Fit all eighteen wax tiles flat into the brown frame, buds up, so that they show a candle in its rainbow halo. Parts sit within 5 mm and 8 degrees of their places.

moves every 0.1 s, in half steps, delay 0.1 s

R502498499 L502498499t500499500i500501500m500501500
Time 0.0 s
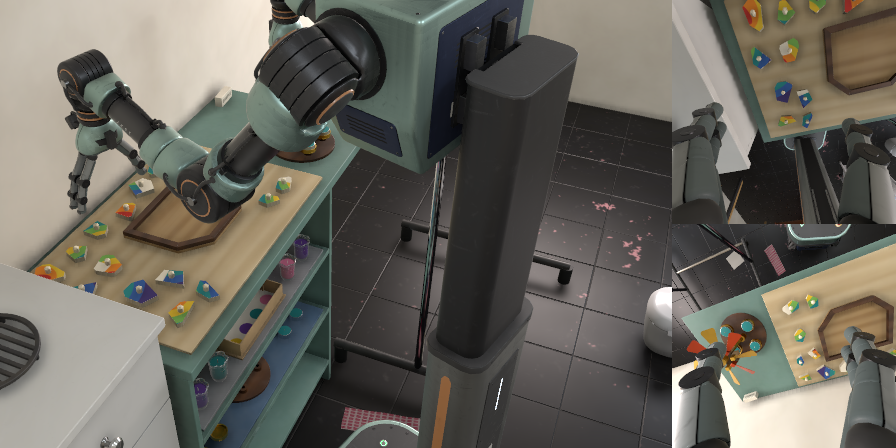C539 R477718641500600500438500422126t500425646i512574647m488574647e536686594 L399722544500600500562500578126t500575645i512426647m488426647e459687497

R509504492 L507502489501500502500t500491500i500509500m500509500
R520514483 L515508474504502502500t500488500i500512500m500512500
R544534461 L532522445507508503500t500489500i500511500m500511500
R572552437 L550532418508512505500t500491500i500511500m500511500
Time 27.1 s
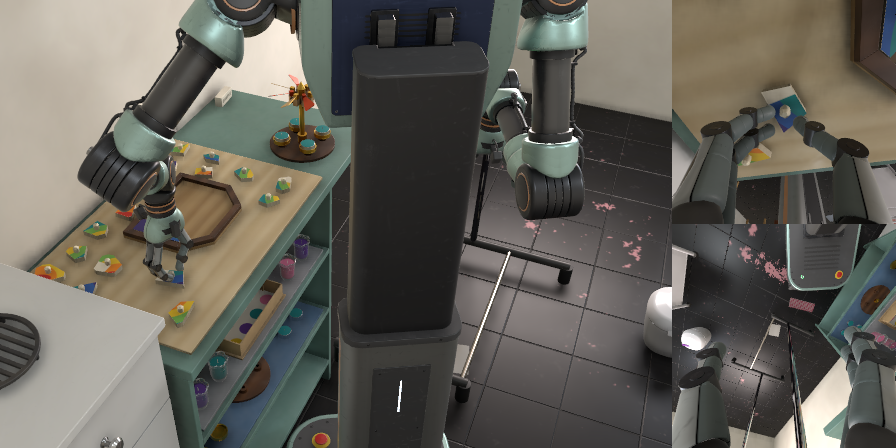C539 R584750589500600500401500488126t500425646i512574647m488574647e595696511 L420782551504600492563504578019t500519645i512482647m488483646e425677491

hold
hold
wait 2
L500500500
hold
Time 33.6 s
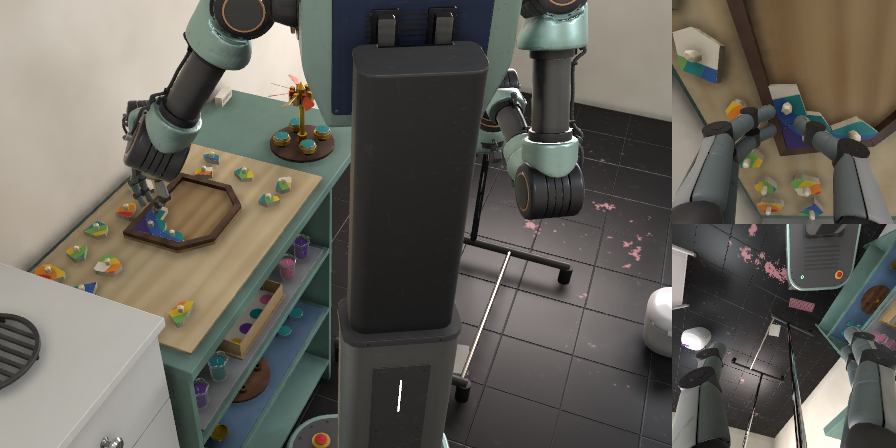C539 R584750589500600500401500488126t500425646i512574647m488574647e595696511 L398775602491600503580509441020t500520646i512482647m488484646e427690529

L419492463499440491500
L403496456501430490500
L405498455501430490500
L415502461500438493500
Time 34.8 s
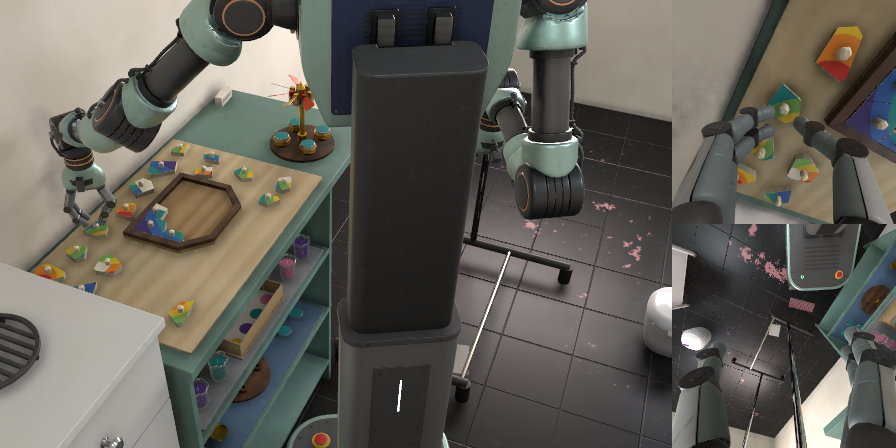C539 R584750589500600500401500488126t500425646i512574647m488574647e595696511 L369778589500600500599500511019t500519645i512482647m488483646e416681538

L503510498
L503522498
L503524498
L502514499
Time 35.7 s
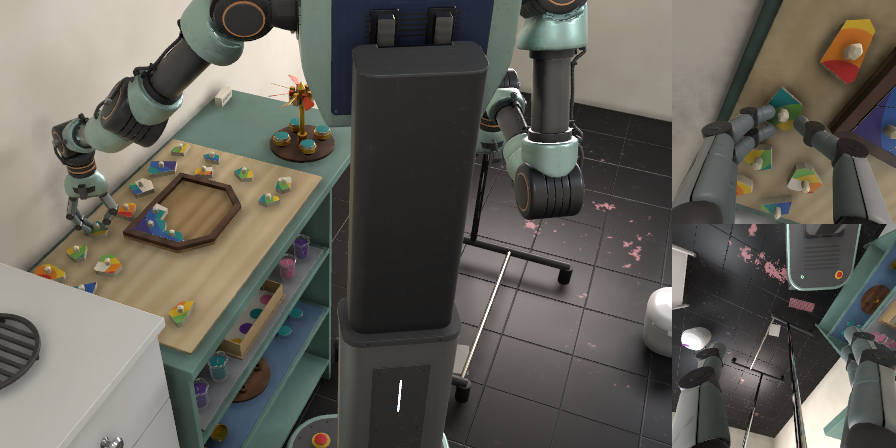C539 R584750589500600500401500488126t500425646i512574647m488574647e595696511 L370783589500600500599500510019t500519645i512482647m488483646e418682543

L501500497
Lt500495500i500506500m500504500
Lt500495500i500505500m500505500
L502496499t500495500i500505500m500505500
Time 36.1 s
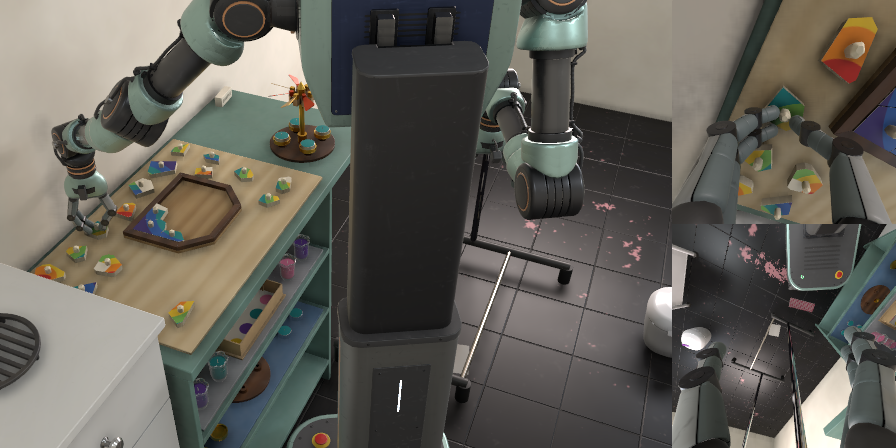C539 R584750589500600500401500488126t500425646i512574647m488574647e595696511 L369783589500600500599500510009t500513645i512488647m488487646e418682543

L502492499t500495500i500506500
L502480499t500501500i500501500m500505500
L502466499501502502500m500505500
L508458498500512500500m500505500
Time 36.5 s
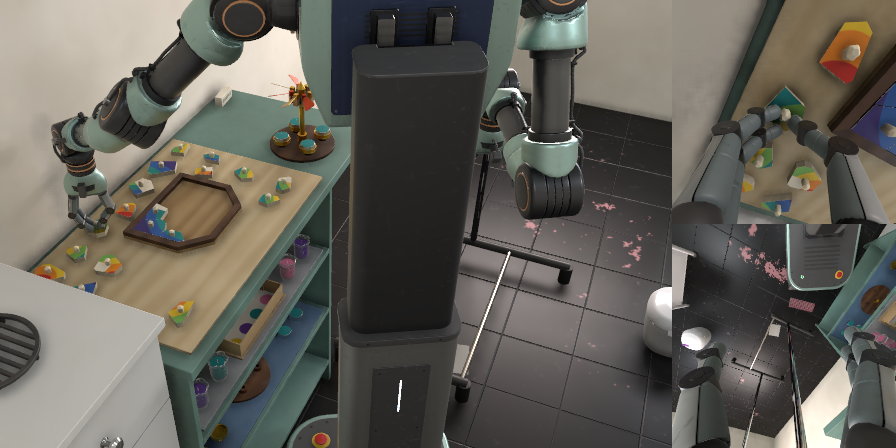C539 R584750589500600500401500488126t500425646i512574647m488574647e595696511 L369780589500600500599500510006t500513646i512489648m488492647e417681539

L515454498500526500500t500495498i500505498m500500499
L529460498500552500500t500493498m500500499
L543470497503574501500
L552482496502590499500
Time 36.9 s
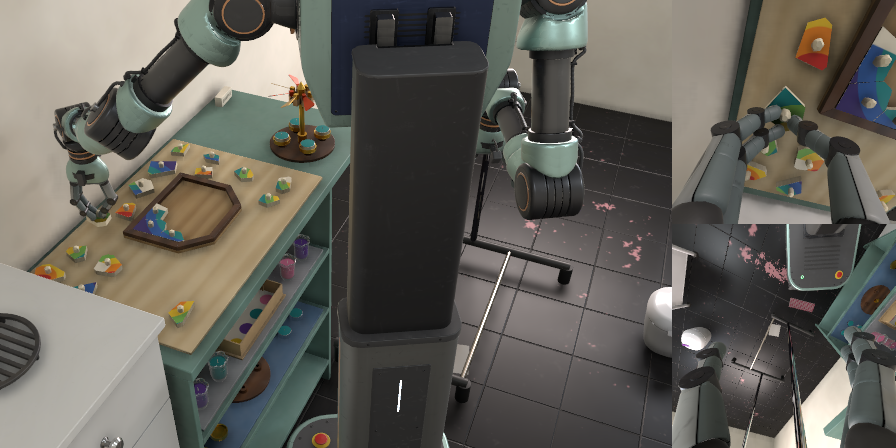C539 R584750589500600500401500488126t500425646i512574647m488574647e595696511 L374773589499600500597501477003t500511645i512489647m488494646e414680529

L552490496500594500500t500496499i500505498
L551496499500594500500t500497499
L551498499503596501500
L551498499502594499500
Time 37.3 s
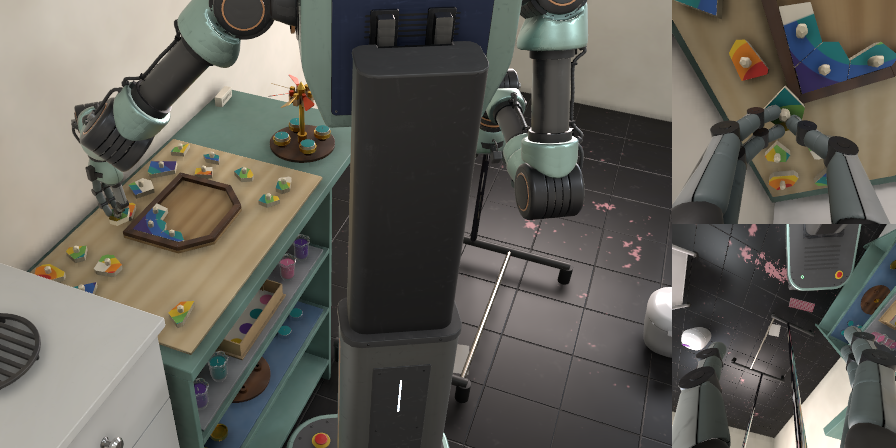C539 R584750589500600500401500488126t500425646i512574647m488574647e595696511 L385772589500600501562501422003t500511646i512489647m488494646e415681522

L550498497502594499500
L550498497502594499500
L550498497502596499500
L551498499502596499500
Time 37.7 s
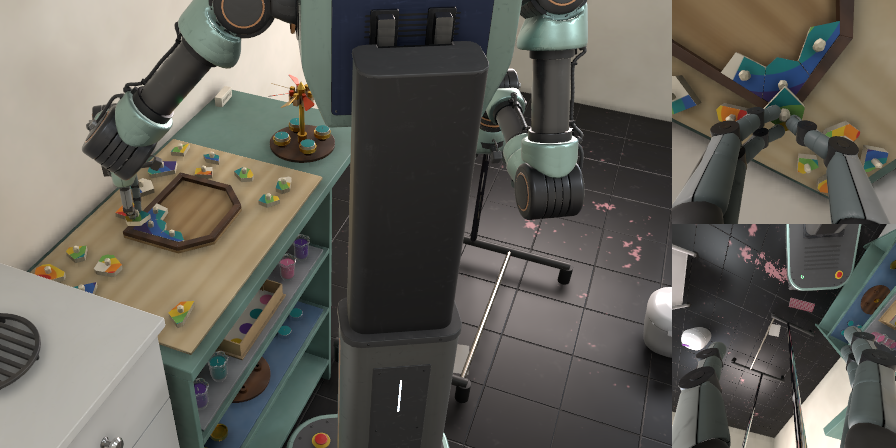C539 R584750589500600500401500488126t500425646i512574647m488574647e595696511 L395772589501600502499502400003t500511646i512489647m488494646e417682518

L551498499502594499500
L553498498501596497500
L551498499499594498500
L549498500499594498500
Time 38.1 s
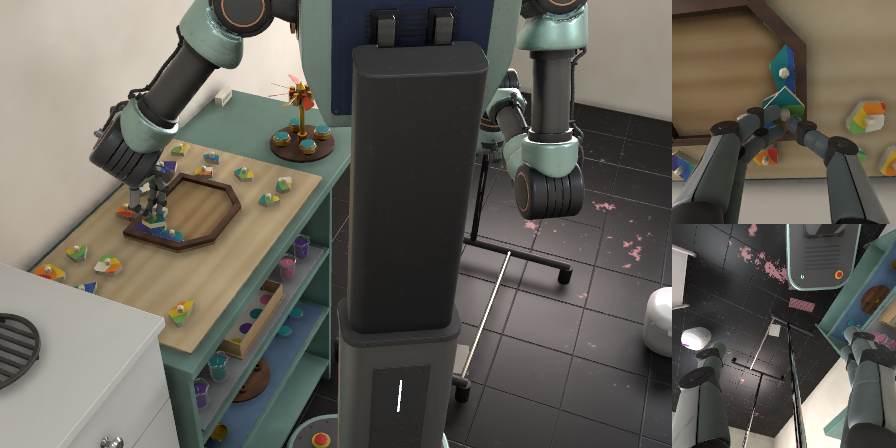C539 R584750589500600500401500488126t500425646i512574647m488574647e595696511 L405772589504600501438503422003t500511646i512489647m488494646e421684516

L551498499502596499500
L551498499502596499500
L551498499499596498500
L551498499499596498500
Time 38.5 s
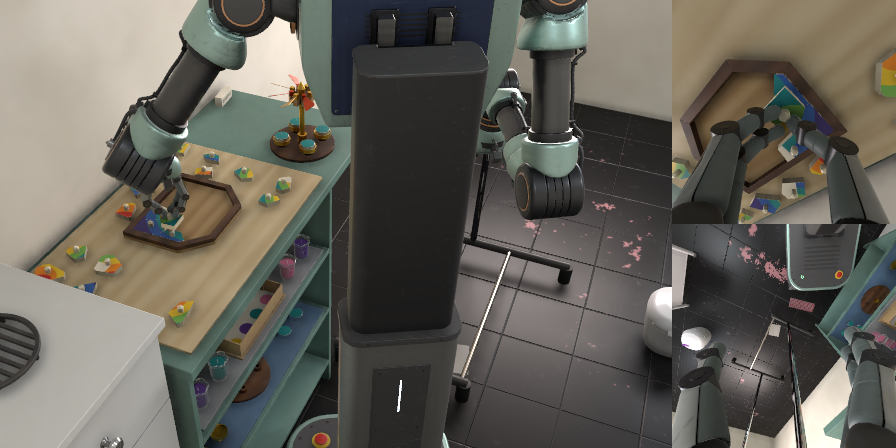C539 R584750589500600500401500488126t500425646i512574647m488574647e595696511 L415772588504600498403504477003t500511646i512489647m488494646e426688515

L549498500499594498500
L541504498500578500500
L535512500500562500500
L522520498500540500500
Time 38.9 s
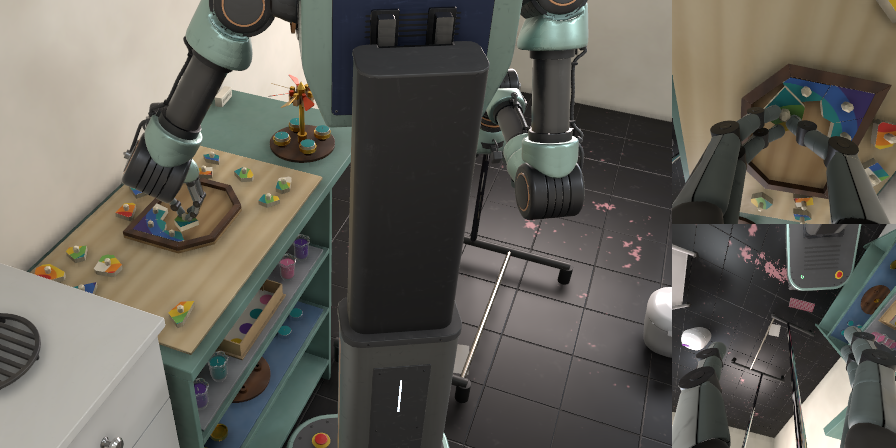C539 R584750589500600500401500488126t500425646i512574647m488574647e595696511 L423773588503600496406505533003t500511646i512489647m488494646e433692515

L511524498500520500500
L503520498
L502512499
hold
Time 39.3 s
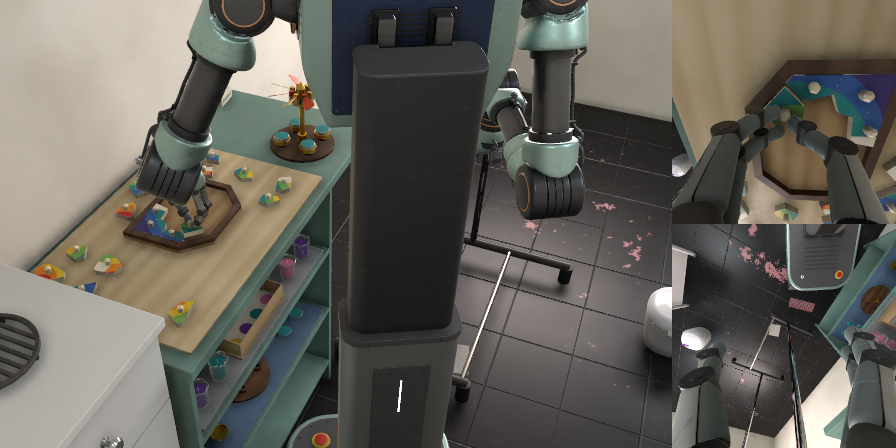C539 R584750589500600500401500488126t500425646i512574647m488574647e595696511 L425777588503600495409505542003t500511646i512489647m488494646e436694517

hold
hold
L502500499500502500500
L502502496500504500500
L503508498
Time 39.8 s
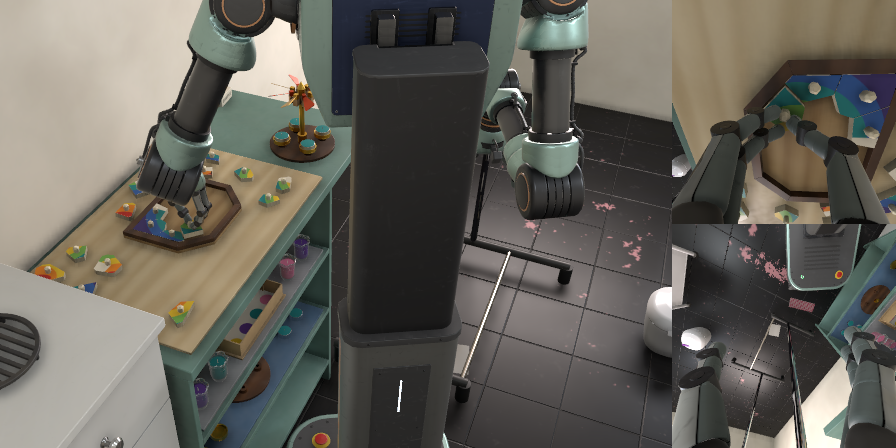C539 R584750589500600500401500488126t500425646i512574647m488574647e595696511 L425778588503600495410505543003t500511646i512489647m488494646e436694517

L501512497
L501512497
L500510496
L501506497
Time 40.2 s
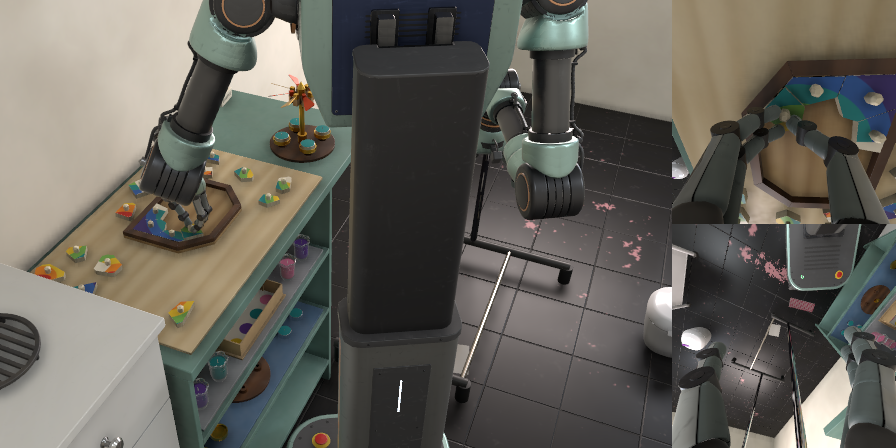C539 R584750589500600500401500488126t500425646i512574647m488574647e595696511 L425780588503600495410505543003t500511646i512489647m488494646e437695517

L502504499
L502502499
hold
hold
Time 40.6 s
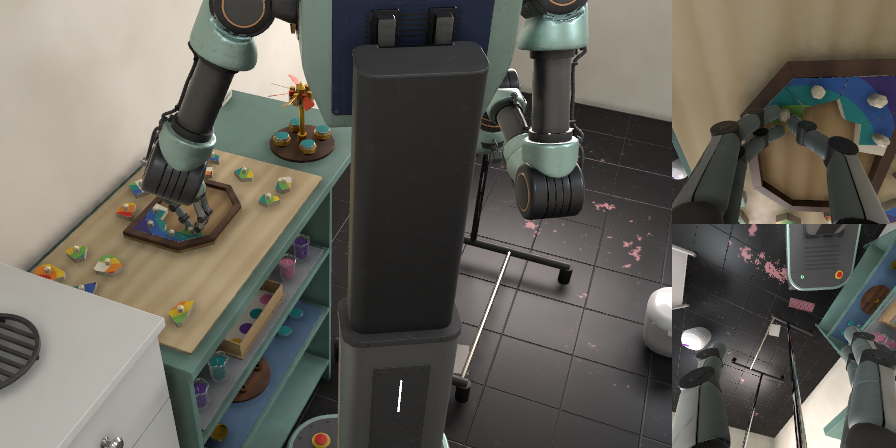C539 R584750589500600500401500488126t500425646i512574647m488574647e595696511 L425781588503600495410505543003t500511646i512488647m488494646e438695518

L502500499t500498499i500503499
L502502499t500499500i500501500
Lt500502500i500498500m500498500
Lt500503500i500497500m500497500
L502500499t500505500i500496499m500495500
L501494497t500508500i500494499m500491500
L499480498t500509501i500496500m500492501
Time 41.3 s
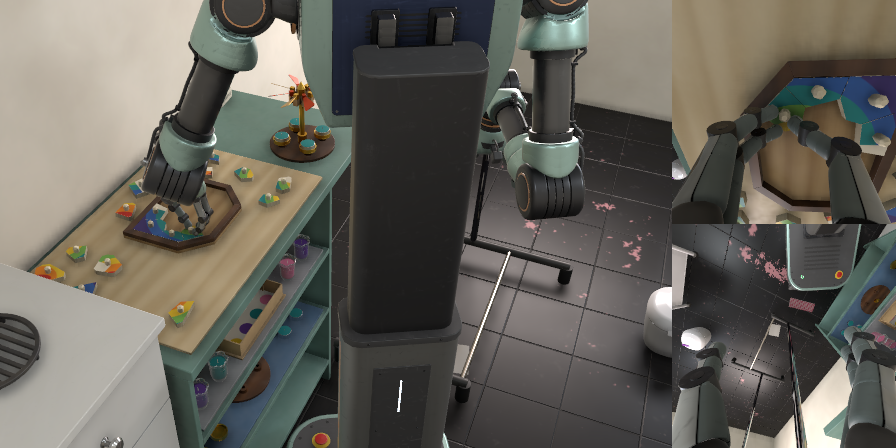C539 R584750589500600500401500488126t500425646i512574647m488574647e595696511 L425781588503600495410505543011t500515645i512484647m488489646e438695517

L500466496t500505500i500498500
L502460480500488500500t500501500m500496501
L502464454501474502500
L503478414501448502500t500499500
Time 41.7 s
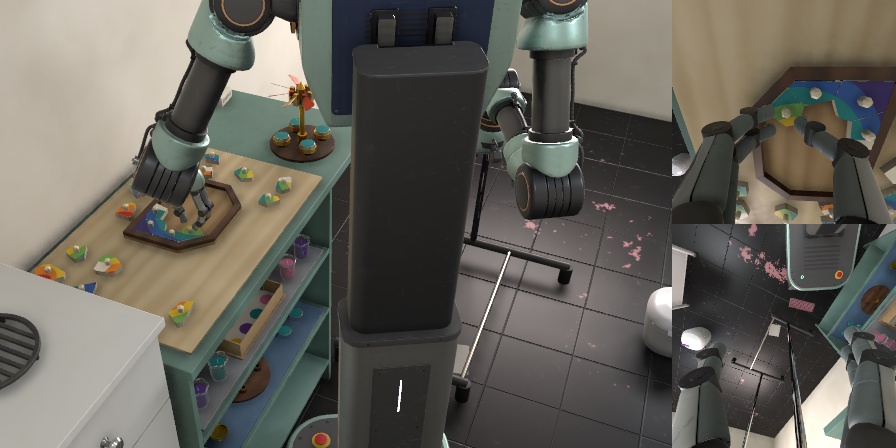C539 R584750589500600500401500488126t500425646i512574647m488574647e595696511 L425774584503600496407504535020t500520645i512482647m488483647e433692511

L505492377504424502500
L505498356504410502500
L506498353504408502500
L505498351501406502500
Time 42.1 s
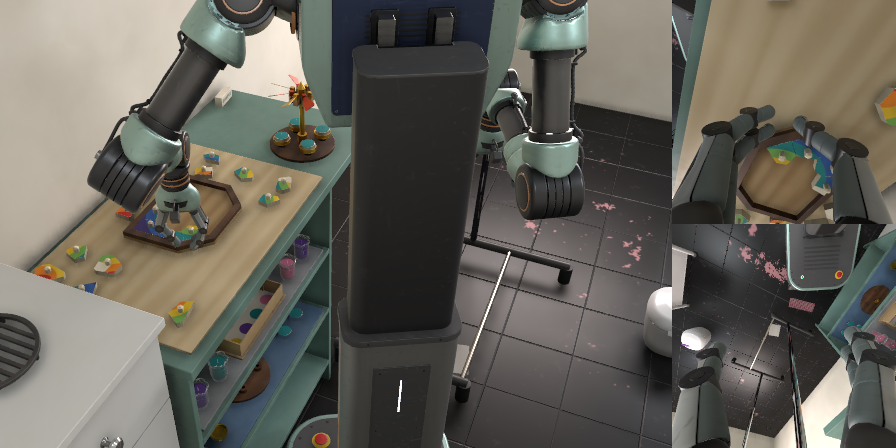C539 R584750589500600500401500488126t500425646i512574647m488574647e595696511 L426773558502600500402502479019t500519645i512482647m488483647e423674490

L505500356499408503500
L506504376499420503500
L507508400498434501500
L503514432500456500500
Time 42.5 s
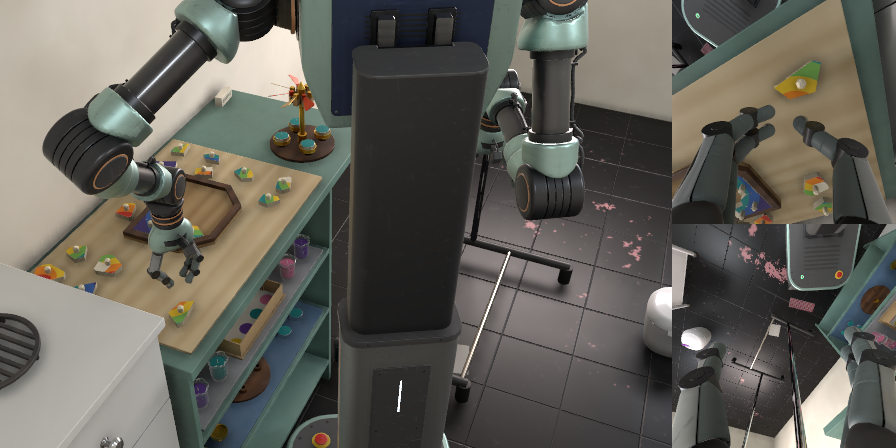C539 R584750589500600500401500488126t500425646i512574647m488574647e595696511 L427774532500600500429500430019t500519645i512482647m488483647e418657479

L500518462500476500500
L502516487498490501500
L502510496498496501500
L501504502
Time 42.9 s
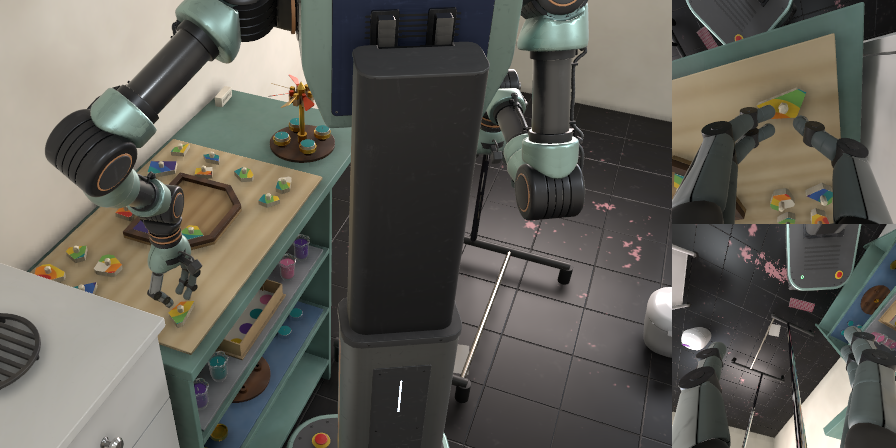C539 R584750589500600500401500488126t500425646i512574647m488574647e595696511 L427777527500600500437500422019t500519645i512482647m488483647e421658476

hold
hold
L502500499
hold
hold
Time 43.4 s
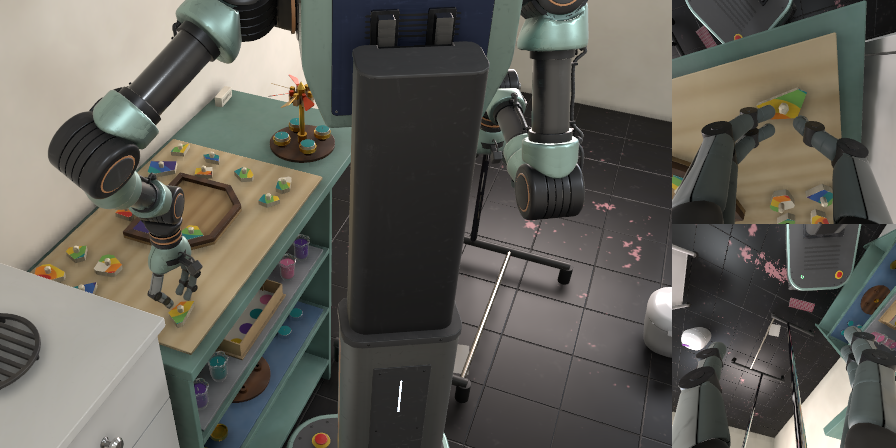C539 R584750589500600500401500488126t500425646i512574647m488574647e595696511 L427778527500600500437500422019t500519645i512482647m488483647e421659476

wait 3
L501498502
hold
hold
L501500502
hold
L500504500
L500514500
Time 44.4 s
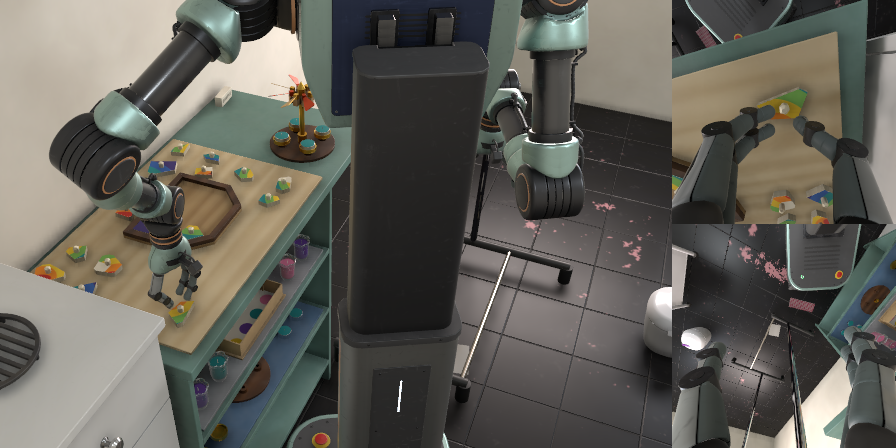C539 R584750589500600500401500488126t500425646i512574647m488574647e595696511 L427778527500600500437500422019t500519645i512482647m488483647e422659476

L502522499
L503522501
L503514501
L501506502
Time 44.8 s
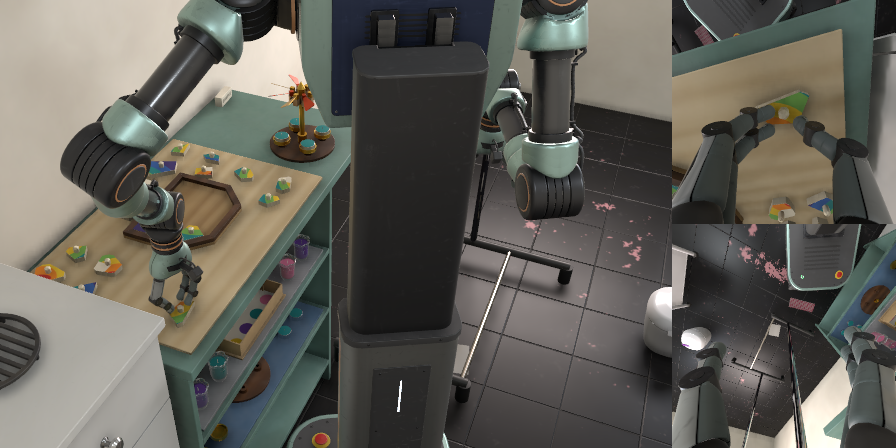C539 R584750589500600500401500488126t500425646i512574647m488574647e595696511 L427782527500600500437500422019t500519645i512482647m488483647e426664476

hold
hold
L500500500t500498500i500504500m500503500
Lt500495500i500506500m500505500
Lm500505500
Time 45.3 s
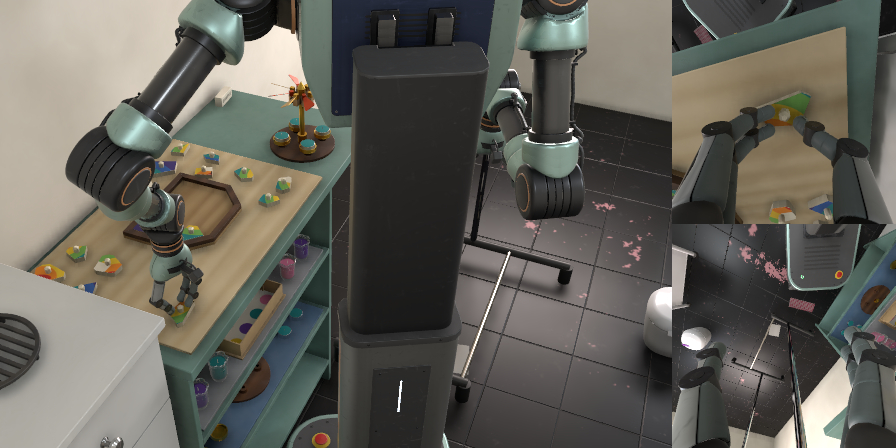C539 R584750589500600500401500488126t500425646i512574647m488574647e595696511 L426783527500600500437500422017t500518645i512484647m488484647e426664476

Lt500495500i500506500m500505500
Lt500495500i500506499m500505500
L502494499t500495500i500506499m500505500
L502482499t500501500i500501499m500505500
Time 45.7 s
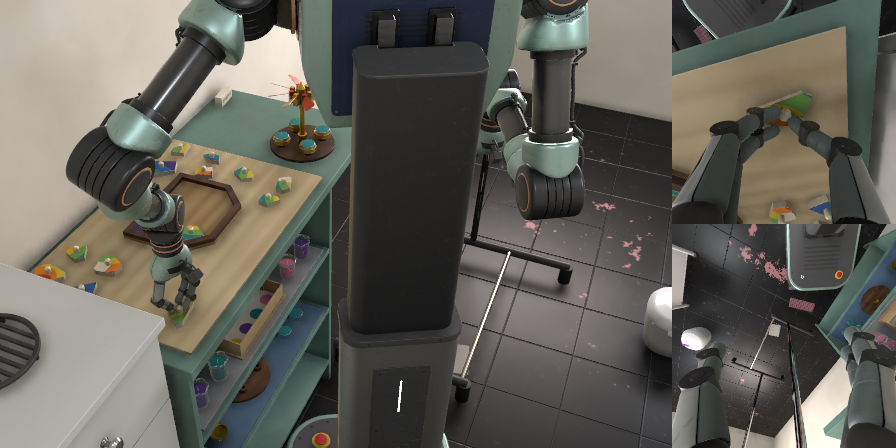C539 R584750589500600500401500488126t500425646i512574647m488574647e595696511 L426783527500600500437500422006t500513646i512489647m488489647e426664476

L499468503t500501500m500505500
L502458518t500496498i500504498m500501499
L504458537t500493498m500501499
L507464573501502497500t500494498i500504499
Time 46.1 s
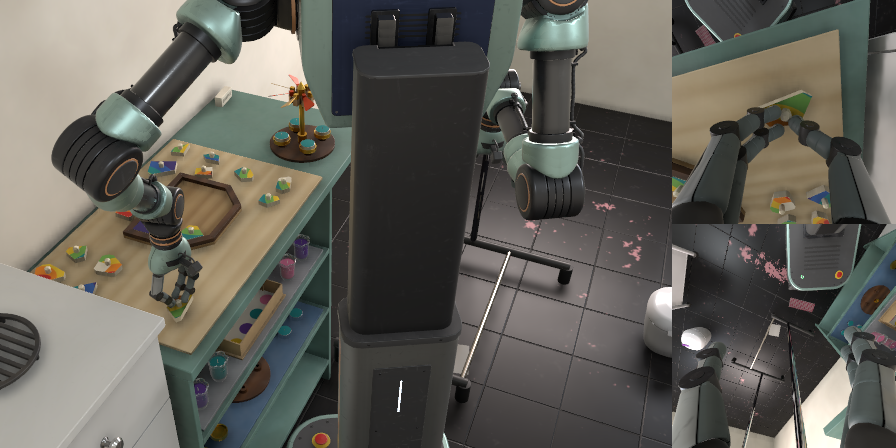C539 R584750589500600500401500488126t500425646i512574647m488574647e595696511 L427776529500600500437500422004t500513646i512489647m488494646e419658478

L509470607
L510482630501502497500t500497499
L511492632501502497500i500506498
L512498634502502496500
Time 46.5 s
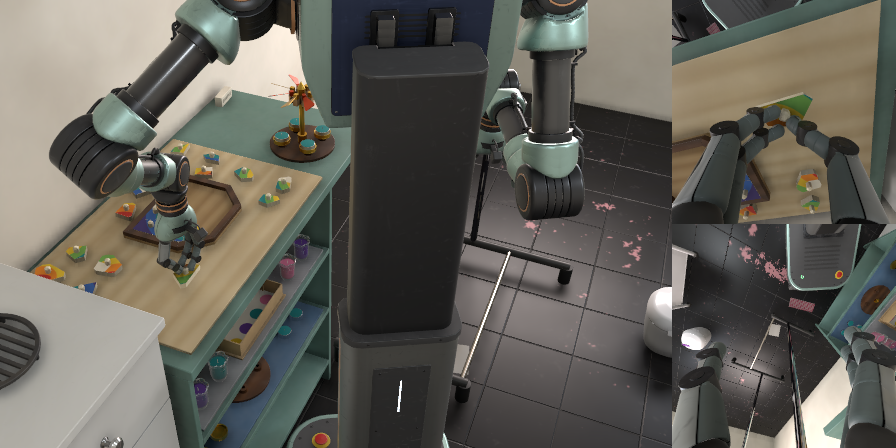C539 R584750589500600500401500488126t500425646i512574647m488574647e595696511 L428772551502600500436501423003t500511645i512488647m488494646e422671487

L512498634502502496500
L512500631501502497500
L511500629501504497500
L510504609501502497500
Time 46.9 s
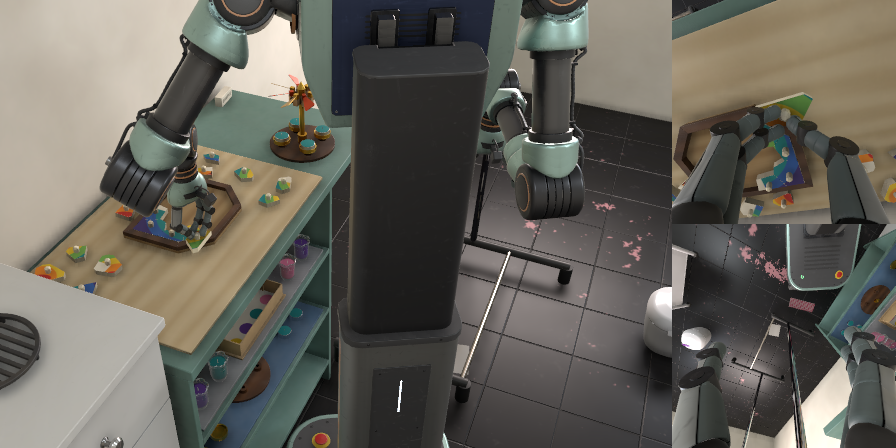C539 R584750589500600500401500488126t500425646i512574647m488574647e595696511 L430772578505600501435504424003t500511645i512489647m488494646e433690505

L507510585501502497500
L505520551
L503524524
L501520506
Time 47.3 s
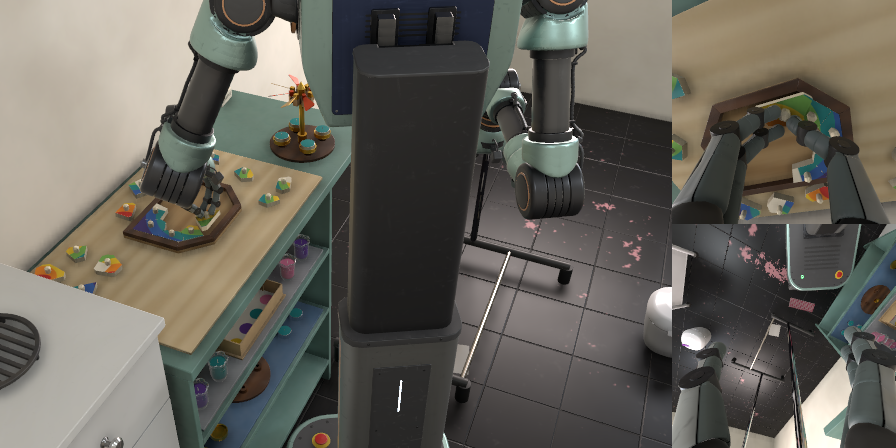C539 R584750589500600500401500488126t500425646i512574647m488574647e595696511 L432775594507600501434505425003t500511645i512489647m488494646e439696518

L500510500
hold
hold
hold
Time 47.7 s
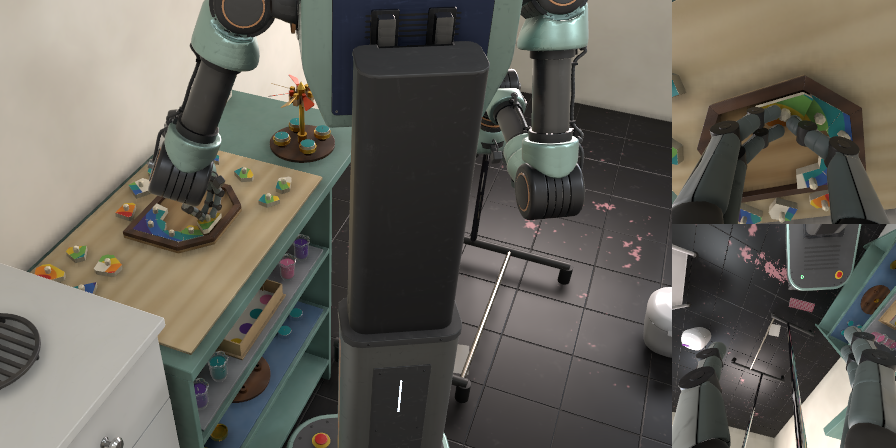C539 R584750589500600500401500488126t500425646i512574647m488574647e595696511 L431777594506600501434505425003t500511645i512489647m488494646e440696519

hold
hold
L501498497
hold
L501498497
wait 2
L503500501
L503502501501502502500
L503508501
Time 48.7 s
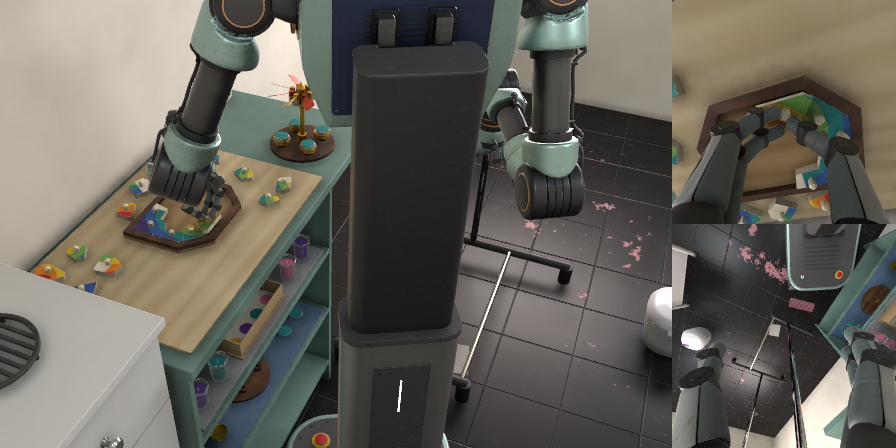C539 R584750589500600500401500488126t500425646i512574647m488574647e595696511 L432778594506600501434505425003t500511645i512489647m488494646e440696518

L502512499
L501512497
L501510494
L501506494
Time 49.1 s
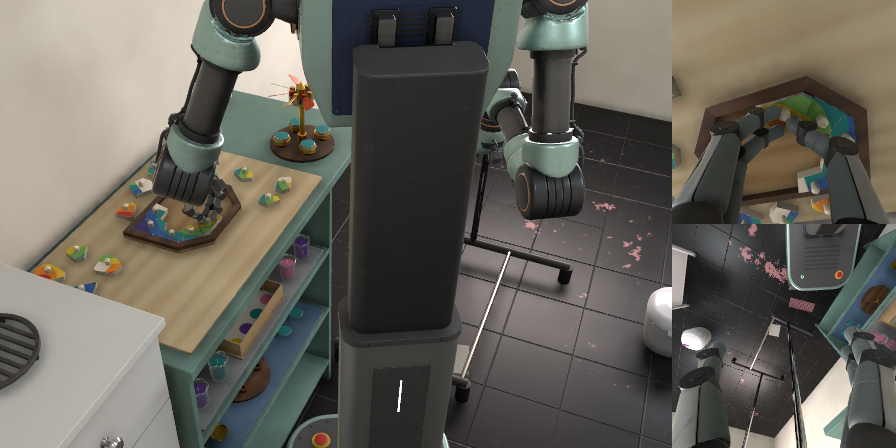C539 R584750589500600500401500488126t500425646i512574647m488574647e595696511 L432780594505600501433505426003t500511645i512489647m488494646e442697519

L501504497
hold
L502500499
hold
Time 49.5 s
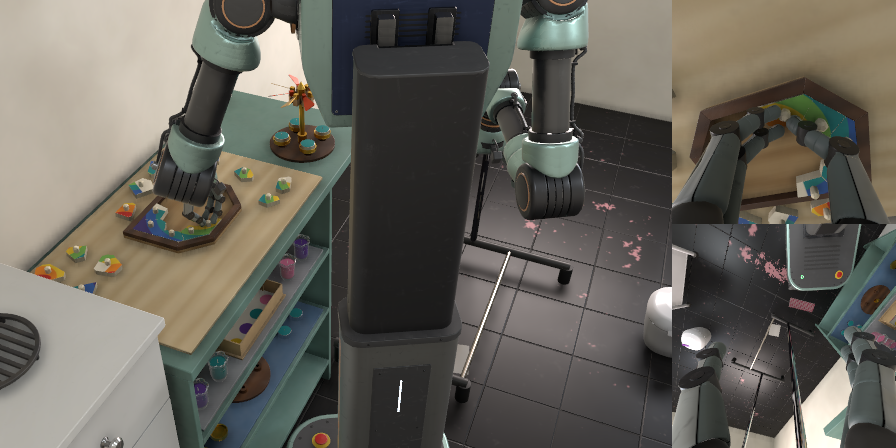C539 R584750589500600500401500488126t500425646i512574647m488574647e595696511 L432781594505600501433505426003t500511645i512489647m488494646e442697519

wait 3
L502500499
hold
hold
L502502499t500498500i500504499
Lt500499500i500501500
L502502499t500501500i500499500m500499500
Lt500502500i500498500m500497500
L502500499t500504500i500496500m500496500
L502496499t500505500i500495500m500495500
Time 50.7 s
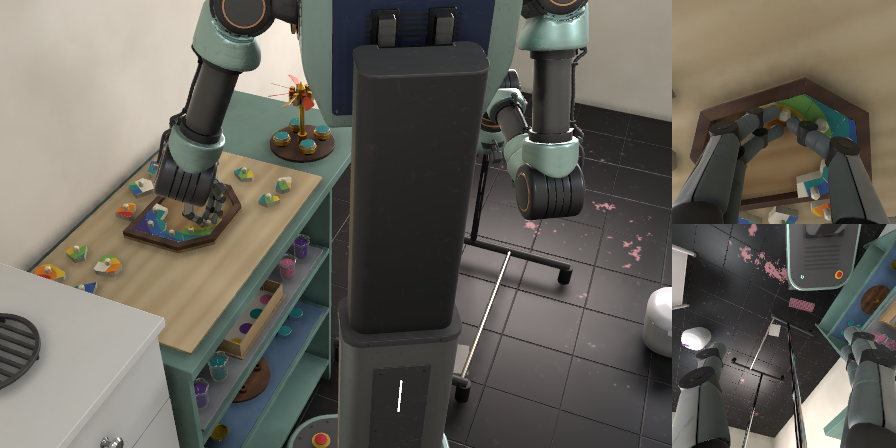C539 R584750589500600500401500488126t500425646i512574647m488574647e595696511 L432781594505600501433505426006t500513645i512487647m488492646e442697519

L502482499t500508500i500495499m500492500
L501466502m500493500
L504460514501494502500t500503500
L510466536501484502500m500497501
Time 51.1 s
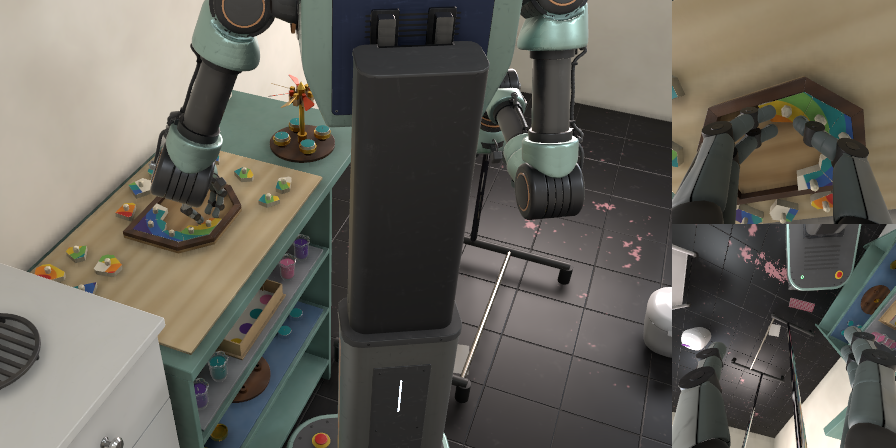C539 R584750589500600500401500488126t500425646i512574647m488574647e595696511 L432776595505600502434505425019t500520645i512482646m488484646e441696518

L522478574502466503500t500499500
L530490606503452505500
L538496627504444507500
L538498631502440508500
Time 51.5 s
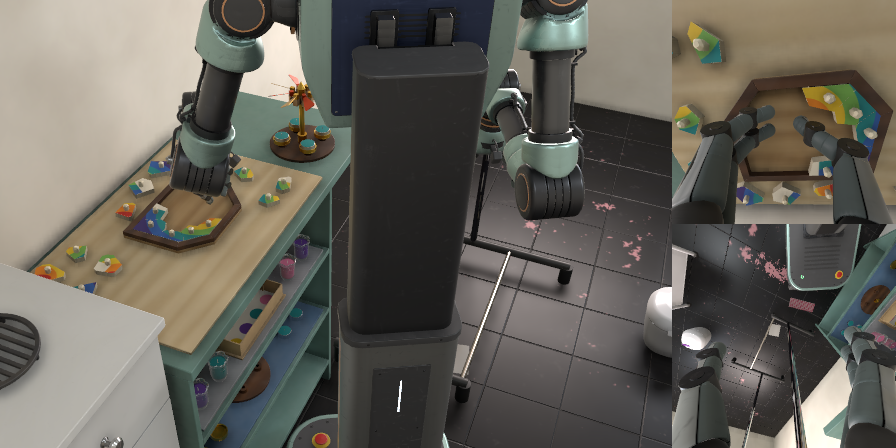C539 R584750589500600500401500488126t500425646i512574647m488574647e595696511 L437774614501600505460505409019t500519645i512482646m488483647e450700535

L538498631502440508500
L538498627502442508500
L533502611501450506500
L525508583501460506500
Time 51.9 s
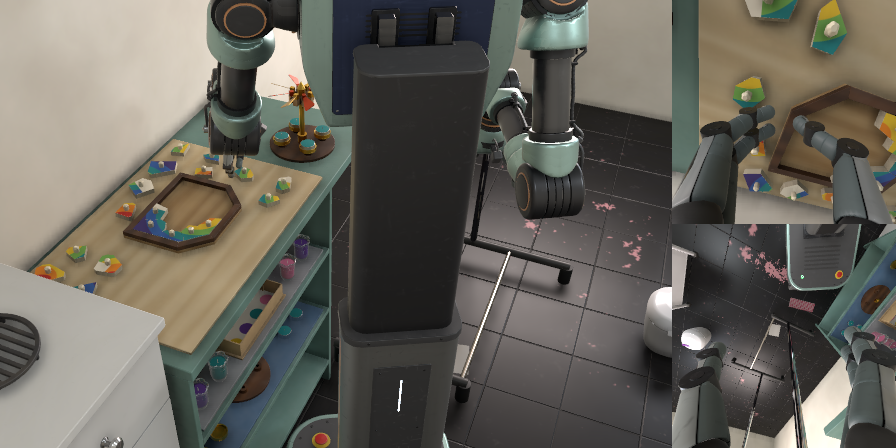C539 R584750589500600500401500488126t500425646i512574647m488574647e595696511 L444774640494600504498504400019t500519645i512482646m488483647e460695562

L514514550500476504500
L507516524501488502500
L501514506
L501510497500498500500
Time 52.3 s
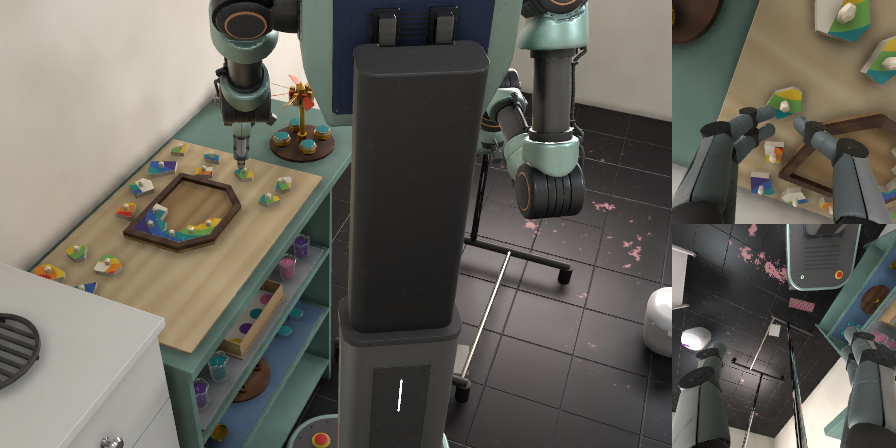C539 R584751589500600500401500488126t500425646i512574647m488574647e595696510 L446777648492600503510504401019t500519645i512482646m488483647e462689572

hold
hold
hold
L499510498
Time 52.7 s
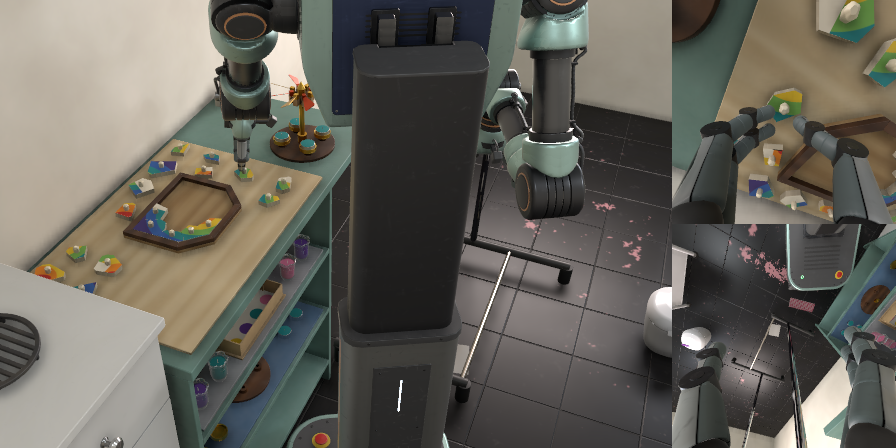C539 R584750589500600500401500488126t500425646i512574647m488574647e595696510 L446778647492600503510504401019t500519645i512482646m488483647e462689573

L499522498
L498522497
L501516497
L501508497
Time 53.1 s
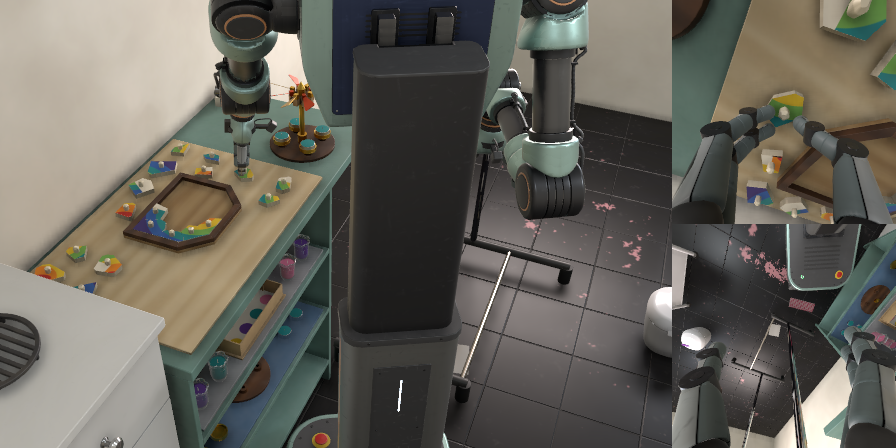C539 R584750589500600500401500488126t500425646i512574647m488574647e595696510 L446782647492600503510504401019t500519645i512482646m488483647e462687576

hold
hold
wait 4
L499496498
hold
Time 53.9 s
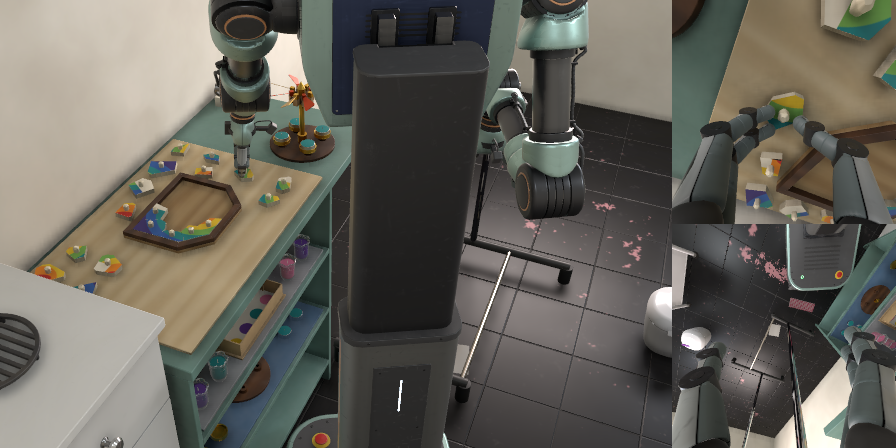C539 R584750589500600500401500488126t500425646i512574647m488574647e595696510 L446783647492600503510504401019t500519645i512482646m488483647e462687576

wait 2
L501500497t500495500i500505500m500505500
L499500498
Lm500506500
Lt500495500i500505500m500506500
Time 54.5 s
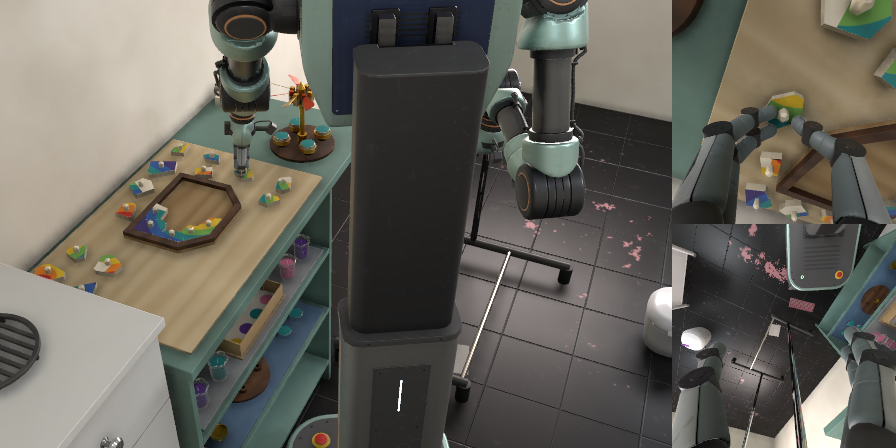C539 R584750589500600500401500488126t500425646i512574647m488574647e595696510 L446783647492600503510504401012t500515645i512486646m488486647e462686577

Lt500495500i500505500m500506500
L501494497i500505500m500506500
L501480497t500499500i500501500m500503500
L500466496t500497498i500503498m500502498
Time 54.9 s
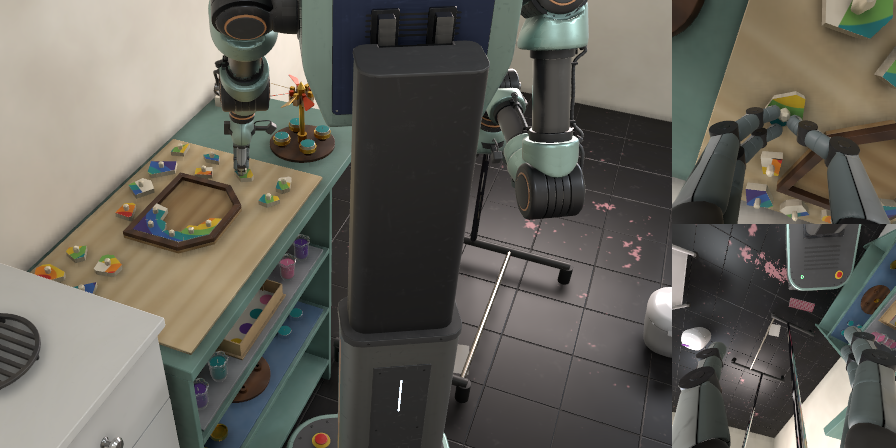C539 R584750589500600500401500488126t500425646i512574647m488574647e595696510 L446782647492600503510504401004t500512646i512488647m488493647e462687575

L492458484502494499500
L482458467502484499500t500495498i500505498m500502499
L465462435502470499500t500496499
L451470408503456501500
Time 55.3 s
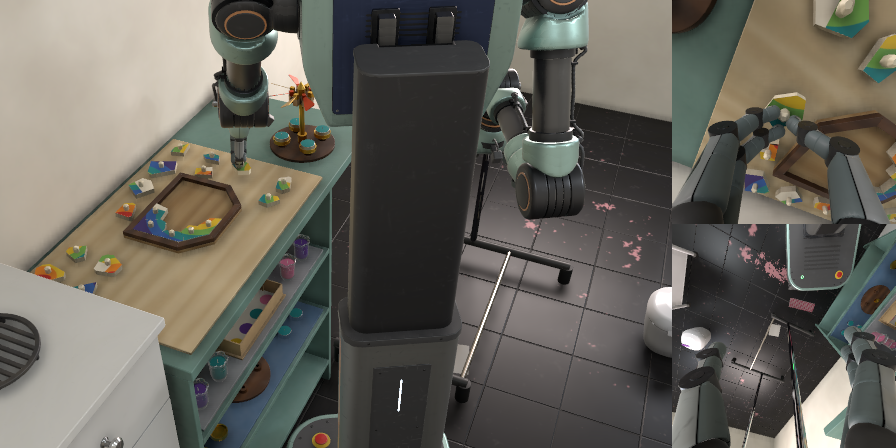C539 R584751589500600500401500488126t500425646i512574647m488574647e595696510 L443774643492600503518505402002t500511645i512488647m488495645e460694563

L440484391504448500500
L437492386503446498500
L436498384503446498500
L439498389503446501500
